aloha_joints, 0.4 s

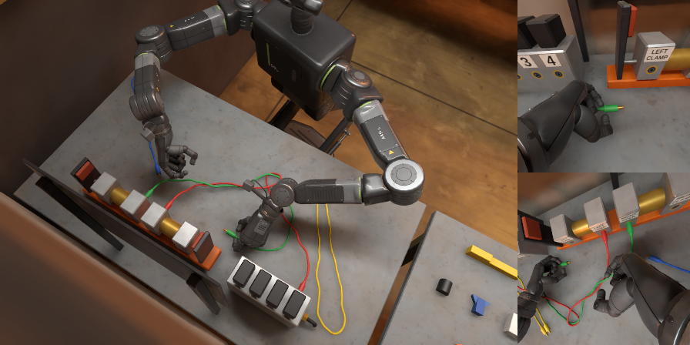R joints 96 19 -72 78 -83 78 -87, 537 61 974, -45 72 -54, 70 -9 -71, 15, tips 18 26 106, 17 68 108, 6 43 74, -10 40 66, -21 39 60. L joints 116 64 -124 116 -141 47 -58, 558 264 850, 30 -44 -85, -84 -54 -1, 8, tips 17 -31 106, 18 -64 108, 6 -43 74, -10 -41 66, -22 -39 60. Torso joints 197. Base. Camera 748 528 1943, -32 -30 -90, -72 69 2
[2.021, 1.113, -2.159, 2.031, -2.460, 0.814, -1.014, 0.08, 0.017, -0.031, 0.106, 0.018, -0.064, 0.108, 0.006, -0.043, 0.074, -0.010, -0.041, 0.066, -0.022, -0.039, 0.060, 1.674, 0.340, -1.256, 1.361, -1.444, 1.358, -1.525, 0.15, 0.018, 0.026, 0.106, 0.017, 0.068, 0.108, 0.006, 0.043, 0.074, -0.010, 0.040, 0.066, -0.021, 0.039, 0.060, 0.197, 0.000, 0.000, 0.000]

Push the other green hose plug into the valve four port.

[2.013, 1.111, -2.159, 2.029, -2.464, 0.813, -1.000, 0.06, 0.017, -0.035, 0.107, 0.018, -0.067, 0.108, 0.006, -0.043, 0.075, -0.010, -0.041, 0.066, -0.021, -0.040, 0.059, 1.674, 0.340, -1.255, 1.361, -1.444, 1.358, -1.525, 0.15, 0.018, 0.026, 0.106, 0.017, 0.068, 0.108, 0.006, 0.044, 0.074, -0.010, 0.040, 0.066, -0.021, 0.039, 0.060, 0.197, 0.000, 0.000, 0.000]
